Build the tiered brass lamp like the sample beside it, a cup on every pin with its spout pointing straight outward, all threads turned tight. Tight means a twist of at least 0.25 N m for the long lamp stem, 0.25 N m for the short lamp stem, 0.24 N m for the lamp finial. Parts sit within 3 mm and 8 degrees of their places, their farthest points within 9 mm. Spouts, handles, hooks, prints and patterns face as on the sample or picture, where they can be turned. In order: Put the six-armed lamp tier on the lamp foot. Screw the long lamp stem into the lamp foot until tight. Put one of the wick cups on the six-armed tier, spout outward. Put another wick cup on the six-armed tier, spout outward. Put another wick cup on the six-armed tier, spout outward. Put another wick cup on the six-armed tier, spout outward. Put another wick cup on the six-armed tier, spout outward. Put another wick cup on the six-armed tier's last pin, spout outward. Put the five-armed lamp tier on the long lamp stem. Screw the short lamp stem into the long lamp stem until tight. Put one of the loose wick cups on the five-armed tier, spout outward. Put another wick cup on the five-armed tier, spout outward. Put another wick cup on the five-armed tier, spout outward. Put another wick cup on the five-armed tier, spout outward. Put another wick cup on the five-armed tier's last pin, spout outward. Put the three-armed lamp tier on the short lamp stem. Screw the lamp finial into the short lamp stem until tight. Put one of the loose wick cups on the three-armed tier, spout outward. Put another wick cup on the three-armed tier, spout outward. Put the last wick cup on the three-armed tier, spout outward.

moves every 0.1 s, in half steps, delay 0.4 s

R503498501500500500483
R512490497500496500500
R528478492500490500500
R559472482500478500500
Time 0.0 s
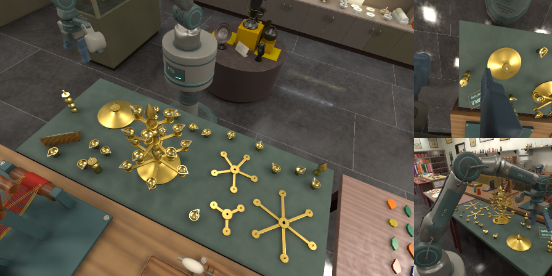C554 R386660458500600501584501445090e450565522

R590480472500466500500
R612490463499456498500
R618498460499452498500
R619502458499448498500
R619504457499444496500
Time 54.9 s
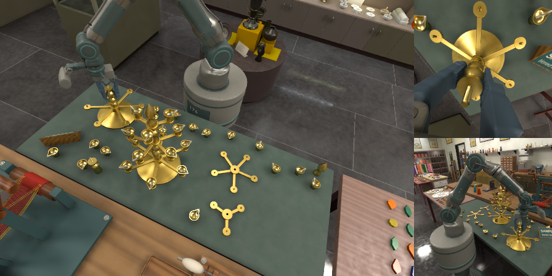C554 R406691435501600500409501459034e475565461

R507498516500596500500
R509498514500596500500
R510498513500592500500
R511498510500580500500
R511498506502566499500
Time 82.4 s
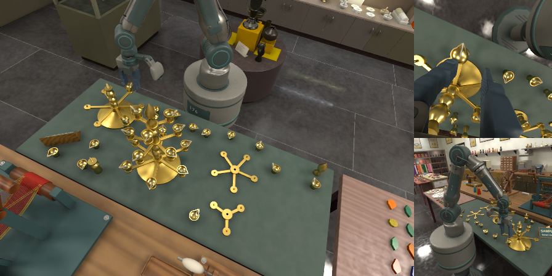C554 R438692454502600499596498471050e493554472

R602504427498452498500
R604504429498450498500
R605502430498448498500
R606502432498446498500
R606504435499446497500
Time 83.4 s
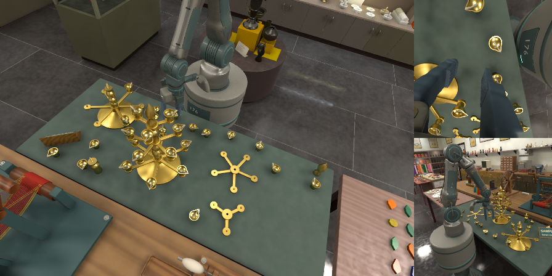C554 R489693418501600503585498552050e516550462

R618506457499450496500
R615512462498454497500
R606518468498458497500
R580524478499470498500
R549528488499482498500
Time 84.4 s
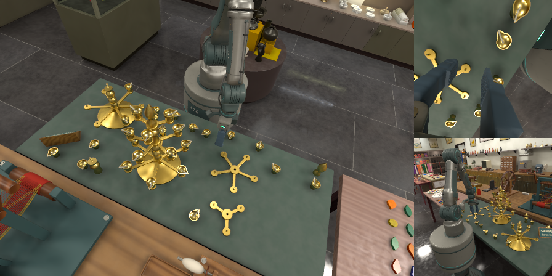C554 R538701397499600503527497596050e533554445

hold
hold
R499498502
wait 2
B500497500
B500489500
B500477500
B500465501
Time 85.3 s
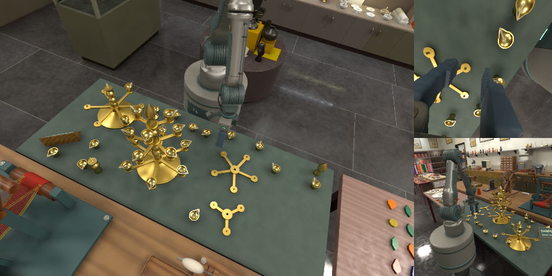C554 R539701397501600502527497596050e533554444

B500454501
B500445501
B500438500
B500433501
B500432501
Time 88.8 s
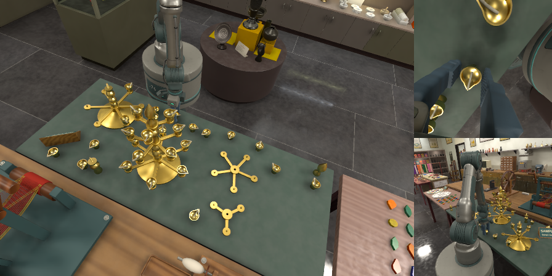C554 R483719442500600503516497599044e478563467

hold
hold
hold
hold
hold
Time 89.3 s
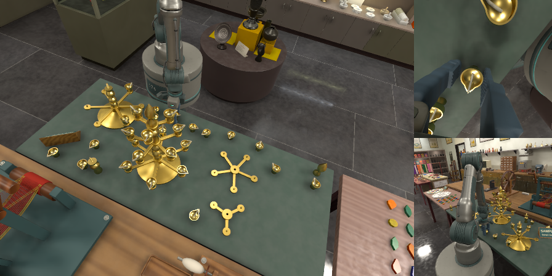C554 R483720441500600503516497599044e478564466

R496476503
R488452504498496500500
R464432506498490498500
R439424509500484500500
R413428511502480500500
R399440511500476502500
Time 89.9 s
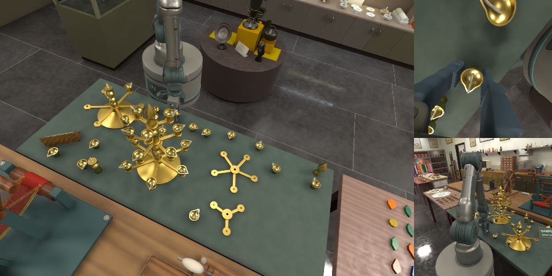C554 R483717441500600503515497599036e478563467

R390454512500476502500
R388464511500480504500
R394474510500486504500
R405486509502492504500
R433504508502494504500
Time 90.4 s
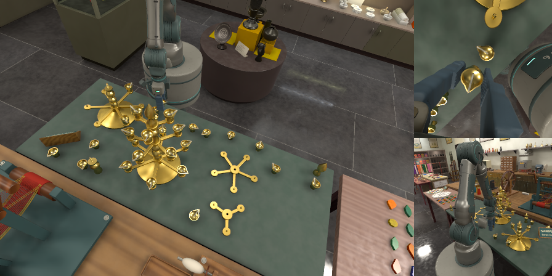C554 R464700443502600503498497600036e467553486

R461518506
R485518504500498502500
R496506502
hold
hold
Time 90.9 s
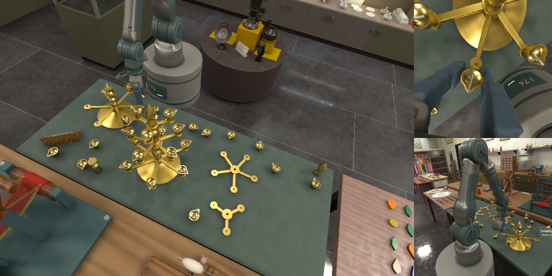C554 R441697445500600503488497599036e458552491

R502504500
R504510500
R502512500
R500510500
R500510502
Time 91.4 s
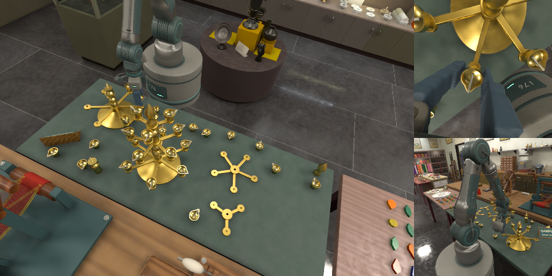C554 R440699445500600503488497599036e457553489

R502512502
R500512502
R500510502
R500506502
hold
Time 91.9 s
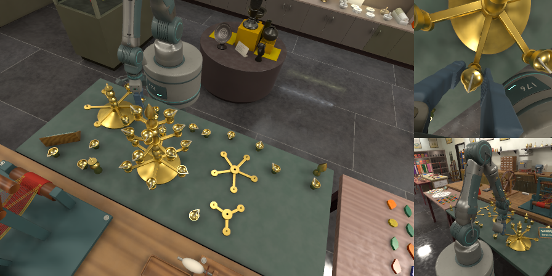C554 R440703445500600503488497599036e456554486

hold
R502500502502500500511
hold
R500500504
R499498506
hold
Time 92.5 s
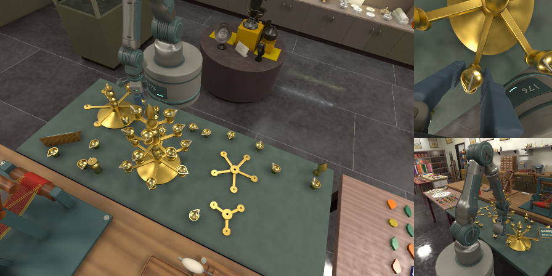C554 R440704445500600503488497599036e455555483

hold
hold
R500474502
R502450502500498500503
R510440501500496500500
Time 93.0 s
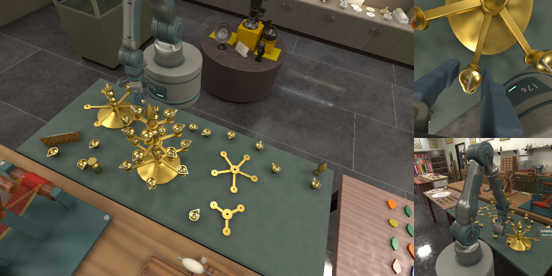C554 R440705445500600504488496599047e455555483

R525448495500492500500
R555464481500480500500
R587478471500468500500
R609490464500460500500
R618496461498458499500
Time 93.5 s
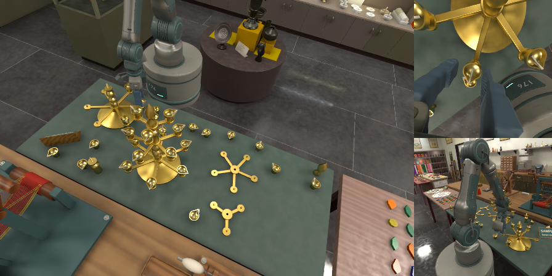C554 R441697445500600504486496599050e458552491

R622500460499458497500
R622502459499460497500
R622504460499462497500
R621504460499464497500
R621504461501468496500
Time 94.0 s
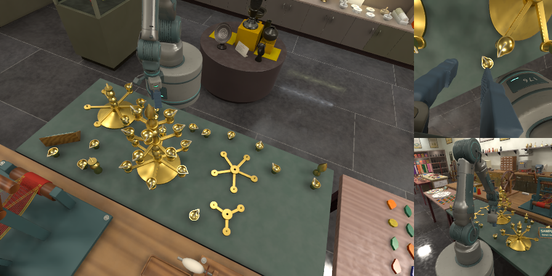C554 R462692437497600503460496592050e467551493

R620506461501470496500
R620506460500472497500
R620506460497474497500
R621508461499476496500
R621510461499478496500
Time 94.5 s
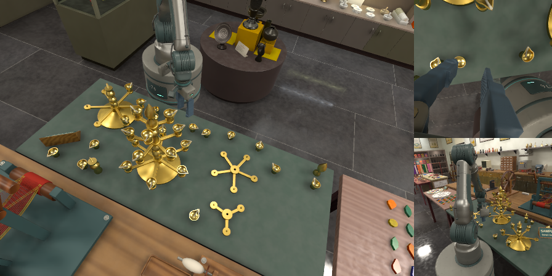C554 R494693426496600503432496574050e479555483

R620512460500480497500
R620514459499480498500
R619516460499482498500
R618518461498484497500
R618520461498486496500
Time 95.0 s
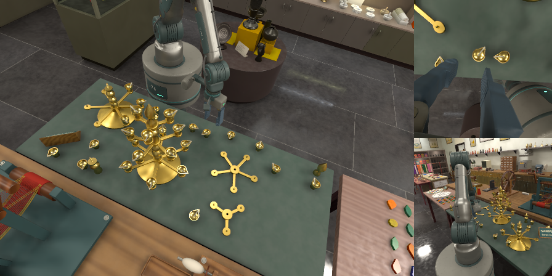C554 R525695416497600502417496556050e494562473

R617524461499486498500
R615528463499488498500
R605534466499490498500
R578536473498492496500
R547534483
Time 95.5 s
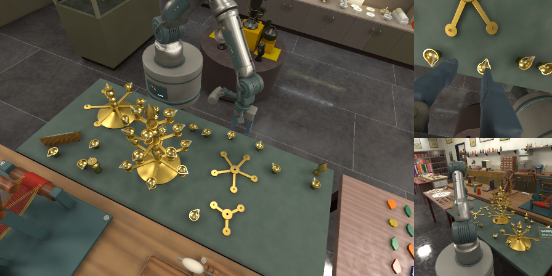C554 R555700405497600502410496543050e511576464

R521520492499498496500
hold
hold
hold
R500512500
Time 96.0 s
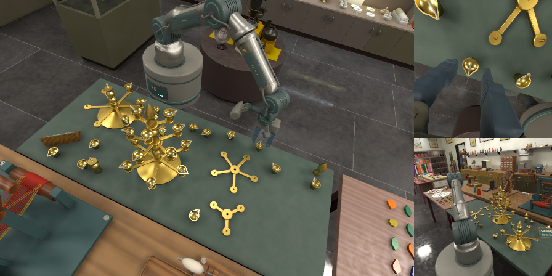C554 R578708397497600502407496535050e525594457

R499526498498500501500
R499542498
R500546500498500501494
R501536502500500500500
R503520501
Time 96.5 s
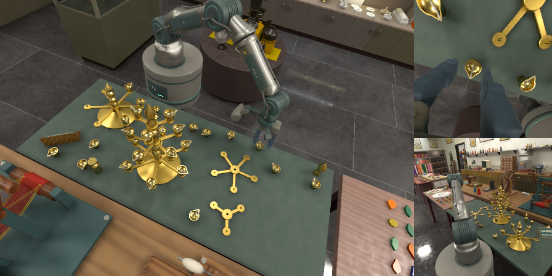C554 R579710397498600501406498535050e526595456

hold
R501500502
hold
R499498503500500500489
hold
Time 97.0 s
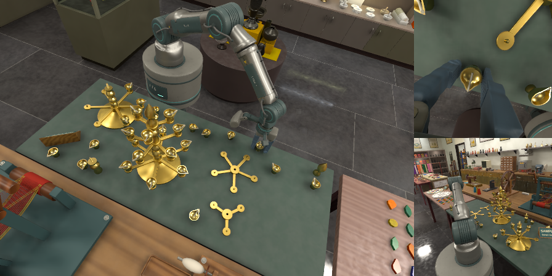C554 R580720396497600501406497535044e528601454

hold
hold
hold
hold
hold
hold
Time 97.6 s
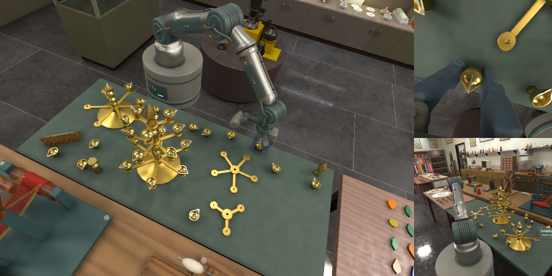C554 R580720396497600501406497535036e528601454

R500496504
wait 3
R494476502498504501500
R485454506498512501500
R457438510500526500500
R425440518502542499500
R400446522502556499500
R389452529501566502500
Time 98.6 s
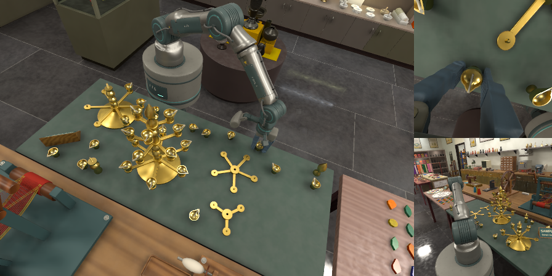C554 R579719396497600501407497536036e528600454

R386458531501574502500
R385462534501578501500
R383466536502582501500
R383468540502586501500
R386470542502590501500
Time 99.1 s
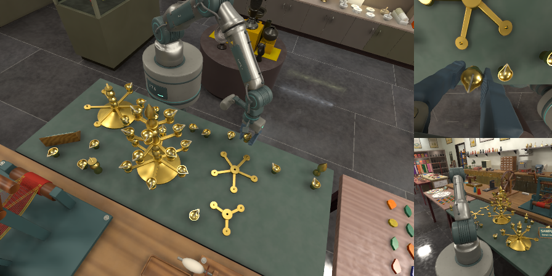C554 R560705400498600502428498570036e515582460

R387472544502592500500
R390472544502592502500
R393474544502592502500
R395474547501592502500
R395476546501592502500
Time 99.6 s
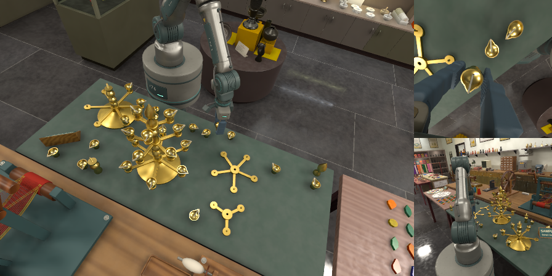C554 R530697409501600502496498600036e497566469

R398478547501592502500
R400480545500592500500
R402482544500592500500
R402482545501592503500
R401484544501594502500
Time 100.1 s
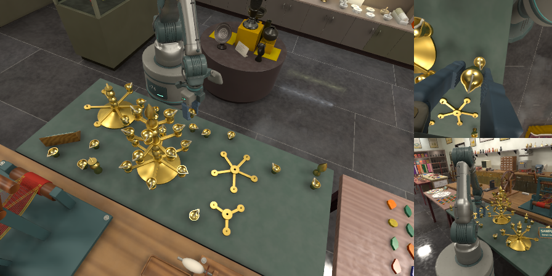C554 R503691421503600502572497570036e481556481

R401486543500594502500
R401488543500592502500
R402490543500592502500
R402492541501592502500
R399494540502592503500
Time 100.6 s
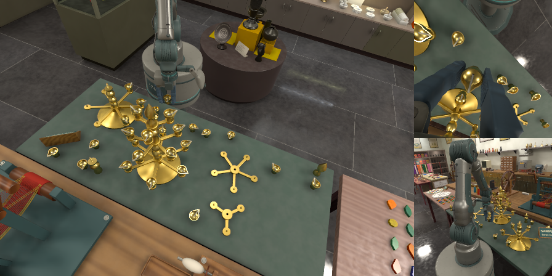C554 R477687432504600500600496493036e470550495

R397496539503592503500
R395498535500592503500
R391502535501592503500
R386506534501592503500
R380512530501590504500
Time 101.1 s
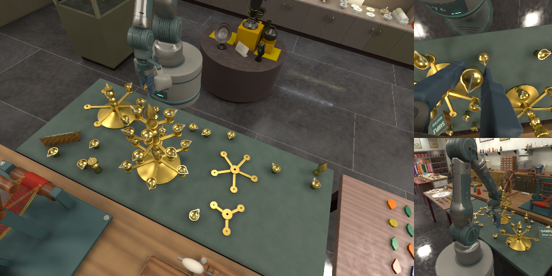C554 R452685443503600497561496421036e464548505

R376514528502588504500
R377520528503582504500
R378524525501576504500
R382532521502566504500
R391538516501556502500
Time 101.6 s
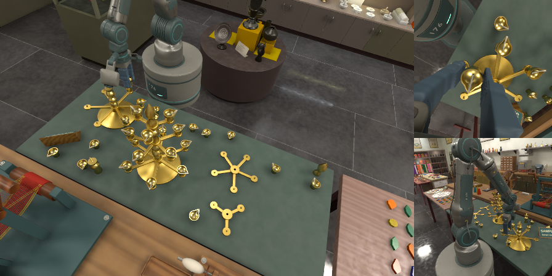C554 R424686452501600496483496402036e457549505

R419540511501540501500
R451536506500524503500
R479522501500510503500
R494508501
hold
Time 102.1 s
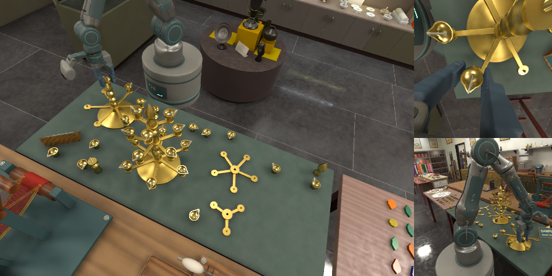C554 R394694458499600498427498432036e439554497

hold
hold
hold
R504498498
hold
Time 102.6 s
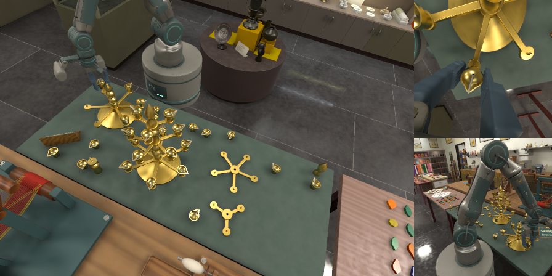C554 R387700458498600498420497441036e433557493

R504498498
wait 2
R503502502502500501500
R506506502
R504510501
R502510501
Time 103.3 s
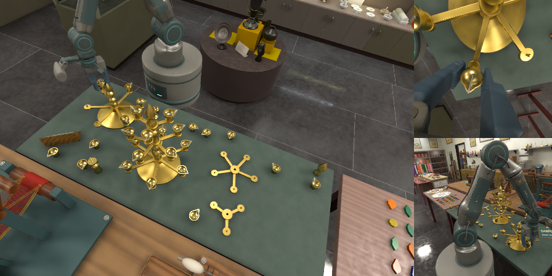C554 R387700458498600498420497441036e433557493

R502510501
R502510501
R502512501
R502512501
hold
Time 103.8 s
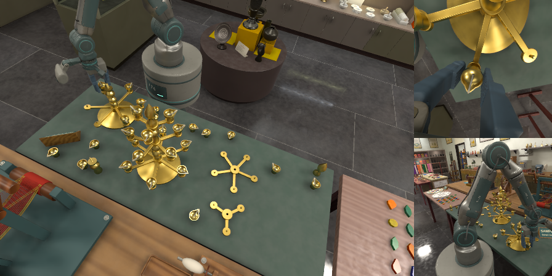C554 R388702458498600499420498441036e431558492

R500502500500500500500
hold
R500502500
R500502500499500502511
hold
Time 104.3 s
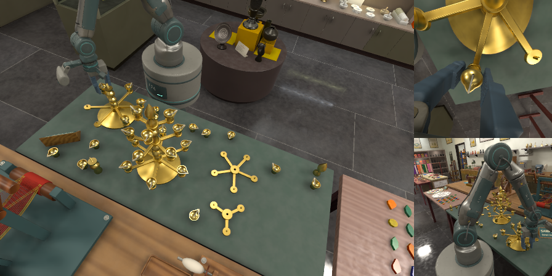C554 R388705458498600500420498441036e430559490

R500500500
R498500499
R498496499
hold
hold
hold
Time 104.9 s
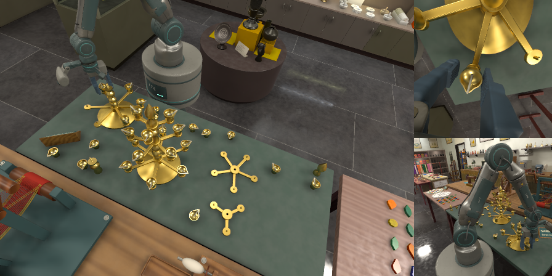C554 R388705458498600500420498441047e429560490

hold
hold
R503498502
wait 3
R502474501
R503450500500500500503
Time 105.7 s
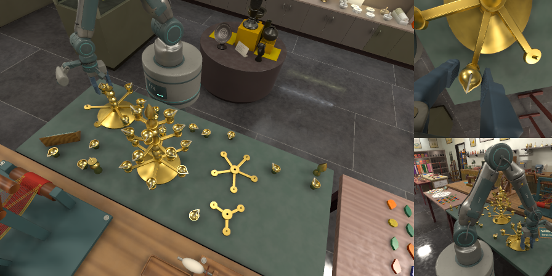C554 R388705458498600499420498441047e429560490

R502438494499494502500
R499444482500486500500
R490458447500468500500
R484472415500448500500
R479484390500430500500
R474490382500418500500
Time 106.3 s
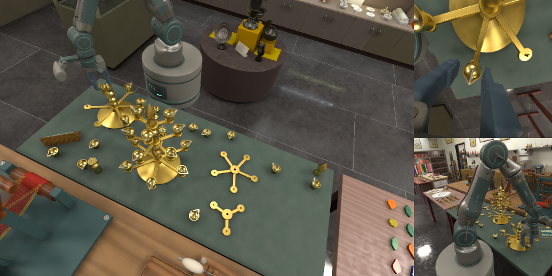C554 R388697457497600499420497439050e434556494

R473492382497410499500
R472492383497408499500
R470492386498406499500
R470492388498406500500
R471490391496406500500
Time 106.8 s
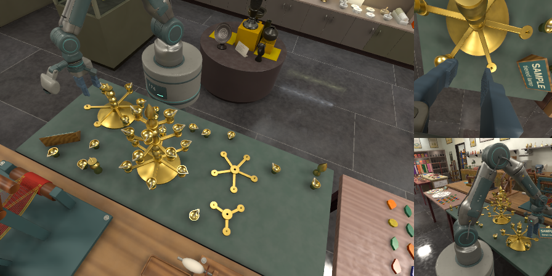C554 R383691436498600499459499409050e433560485

R471488391496408499500
R471488388498408499500
R474492388497408501500
R479510400497416500500
R481534419498428501500
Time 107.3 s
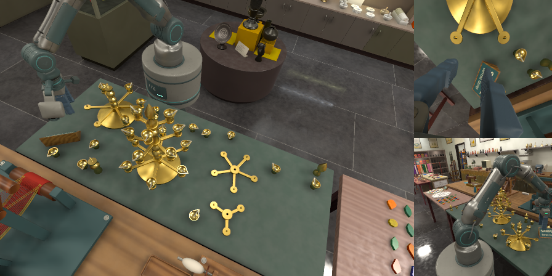C554 R374689406501600498541498409050e425572469

R487568443498438501500
R492590464498444501500
R496586485498458501500
R499562494498474500500
R500530500498488502500
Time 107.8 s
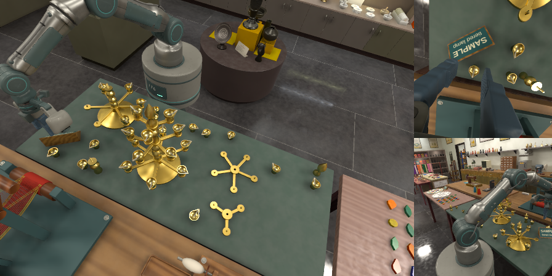C554 R368691379503600500593497463050e418592452

hold
R502498502
R502496502500500500500
hold
hold
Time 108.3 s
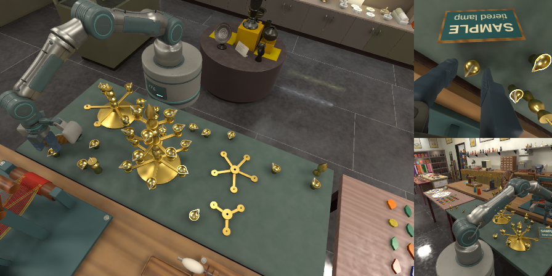C554 R366709374503600500600497496050e415605445

R498512502500500500497
R494526502
R494542502
R498548502500502500492
R500538502
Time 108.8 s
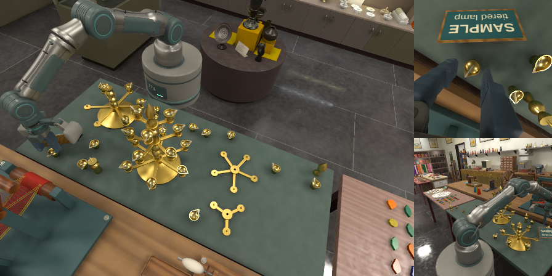C554 R366709374503600500600497496050e415605445

R498520502
R496504502
hold
hold
R502498502500500500488
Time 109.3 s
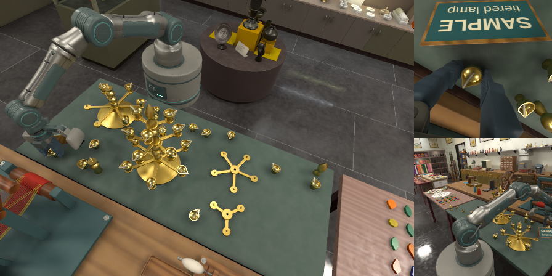C554 R365720374503600501600497496041e413612443

hold
hold
hold
hold
hold
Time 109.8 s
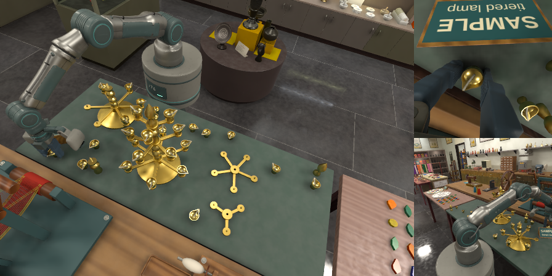C554 R365720374503600501600497496041e413612443

R502474502
R502446502500504500500
R502412502500510502500
R502394504500518500500
R505380508500524500500
R505380511500528500500
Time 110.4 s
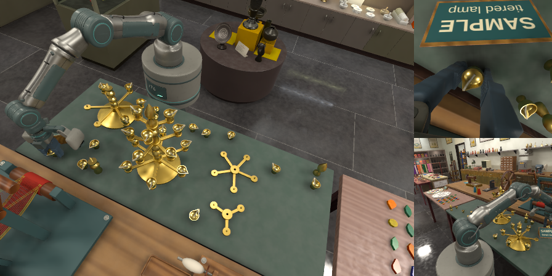C554 R365718374503600501600497495033e413612443

R509390519500528500500
R512408526500526500500
R514446538500524500500
R517486547502524499500
R522528564501530497500
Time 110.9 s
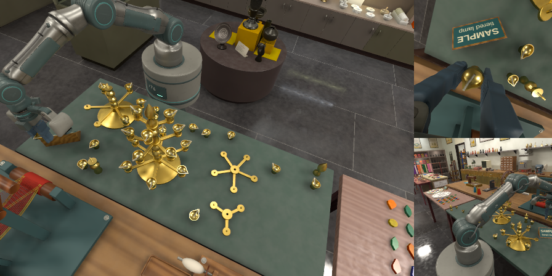C554 R365690375502600500597498476033e417598449

R526550578500536500500
R532548596500542500500
R533534608500546500500
R534520615500546500500
R534512618502544499500
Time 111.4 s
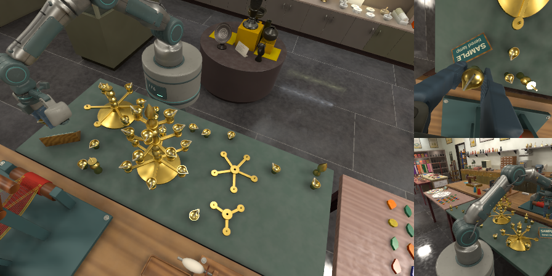C554 R370685387503600499588497452033e421584457

R532514612501542499500
R529522601503536500500
R523532574503526500500
R514534542502516501500
R506522517
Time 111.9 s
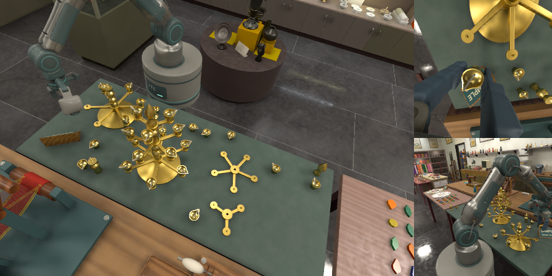C554 R378693415502600497562497422033e426570472

hold
hold
hold
R502502501
R502508501500498500500
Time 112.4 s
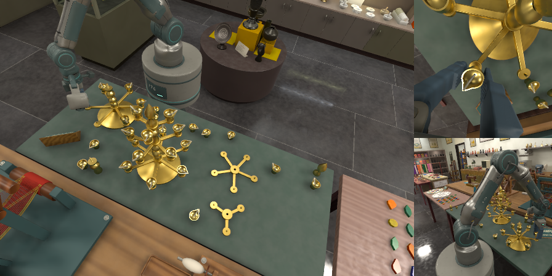C554 R382700429501600498548498412033e427566478

R502510501
R502510501
R502510501
R502512501
R502512501
